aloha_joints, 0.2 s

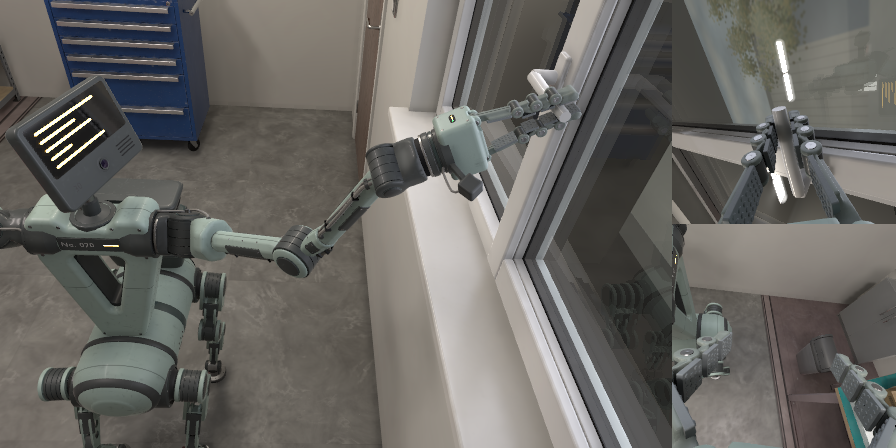R joints 39 106 22 103 -28 95 -34, 305 -302 1197, 39 66 -64, 92 -33 22, 116. L joints 121 53 -36 44 -45 -46 119, 389 827 1520, 0 89 46, 0 46 -89, 15. Torso joints 230. Camera 977 502 1811, -76 5 -65, 2 100 6
[2.118, 0.918, -0.627, 0.770, -0.784, -0.809, 2.079, 0.13, 0.674, 1.844, 0.379, 1.797, -0.492, 1.662, -0.593, 1.00, 0.230]

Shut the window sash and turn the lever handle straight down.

[2.116, 0.927, -0.621, 0.768, -0.781, -0.810, 2.086, 0.00, 0.671, 1.850, 0.382, 1.798, -0.487, 1.659, -0.594, 1.00, 0.229]
